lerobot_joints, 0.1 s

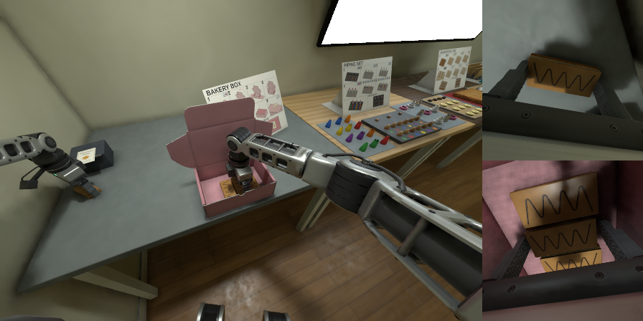R joints 66 -3 -81 56 65 -84 -59, 488 46 809, 0 0 -100, -89 -46 0, 100. L joints 78 63 -115 41 115 -63 -45, 420 612 804, 0 0 -100, 31 95 0, 89. Torso joints 420. Base. Camera 121 8 1296, 71 7 -70, 9 -100 0
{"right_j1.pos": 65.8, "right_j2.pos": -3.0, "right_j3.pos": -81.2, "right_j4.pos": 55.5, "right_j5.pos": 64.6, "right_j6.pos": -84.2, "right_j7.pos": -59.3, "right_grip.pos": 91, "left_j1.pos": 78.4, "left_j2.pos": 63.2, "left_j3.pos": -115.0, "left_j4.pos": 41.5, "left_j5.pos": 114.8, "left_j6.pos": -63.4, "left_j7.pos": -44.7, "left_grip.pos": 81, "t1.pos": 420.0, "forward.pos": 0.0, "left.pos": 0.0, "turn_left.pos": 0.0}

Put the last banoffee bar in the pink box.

{"right_j1.pos": 67.2, "right_j2.pos": -2.0, "right_j3.pos": -80.3, "right_j4.pos": 58.3, "right_j5.pos": 65.3, "right_j6.pos": -86.5, "right_j7.pos": -58.2, "right_grip.pos": 91, "left_j1.pos": 82.1, "left_j2.pos": 65.6, "left_j3.pos": -115.2, "left_j4.pos": 45.2, "left_j5.pos": 111.9, "left_j6.pos": -65.3, "left_j7.pos": -42.6, "left_grip.pos": 73, "t1.pos": 420.2, "forward.pos": 0.1, "left.pos": 0.1, "turn_left.pos": 0.0}
